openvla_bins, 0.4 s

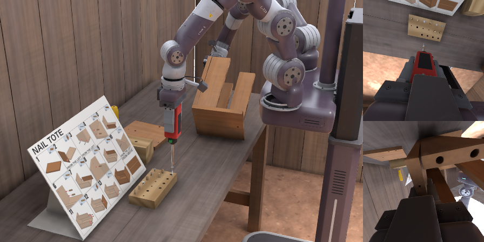R 119 -178 2095, -28 71 -65, 95 12 -27, 21. L -27 11 1514, -2 91 42, 36 -39 85, 46. Base. Camera 1663, 0 -91 -42

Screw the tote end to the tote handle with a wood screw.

139 154 177 128 128 128 44 128 128 128 128 128 128 98 128 128 128
